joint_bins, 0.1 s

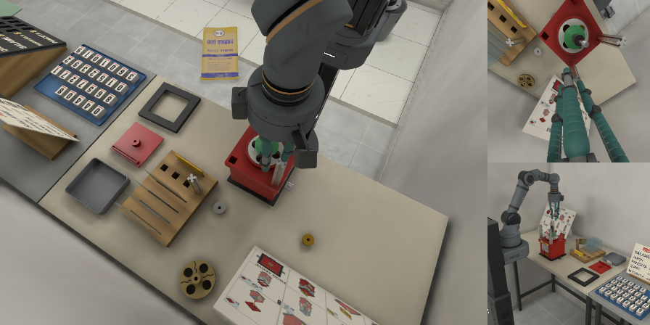R joints -54 55 23 84 -24 86 65, 535 123 290, 1 1 -100, -100 2 -1, 35. Torso joints 854. Base. Camera 755 191 754, -35 -21 -91, -50 86 -1

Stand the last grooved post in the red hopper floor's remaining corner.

137 126 133 122 127 129 122 71 128 128 128 128
